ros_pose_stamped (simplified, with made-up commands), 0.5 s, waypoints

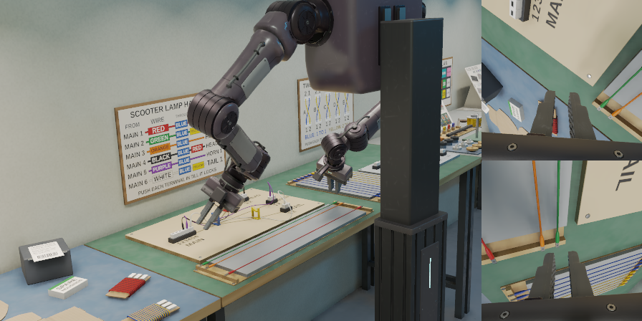R 333 -218 857, 38 -42 -82, 92 23 30, 15. L 330 333 886, 32 52 -79, -79 -32 -52, 15. Base. Camera -939 1242 1442, 75 -62 -24, -65 -76 -5
right_pose: {position: {x: 0.3332, y: -0.2178, z: 0.8569}, orientation: {x: 0.618, y: 0.728, z: -0.042, w: 0.293}}
right_gripper: {position: 0.0146}
left_pose: {position: {x: 0.3298, y: 0.3334, z: 0.8855}, orientation: {x: -0.812, y: 0.487, z: -0.004, w: 0.321}}
left_gripper: {position: 0.0150}
base: {forward: 0.0000, left: 0.0000, turn_left: 0.000}

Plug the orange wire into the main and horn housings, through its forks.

right_pose: {position: {x: 0.3270, y: -0.2335, z: 0.8336}, orientation: {x: 0.610, y: 0.695, z: -0.251, w: 0.285}}
left_pose: {position: {x: 0.2659, y: 0.3592, z: 0.8434}, orientation: {x: -0.719, y: 0.594, z: 0.240, w: 0.270}}
base: {forward: 0.0002, left: 0.0000, turn_left: 0.000}
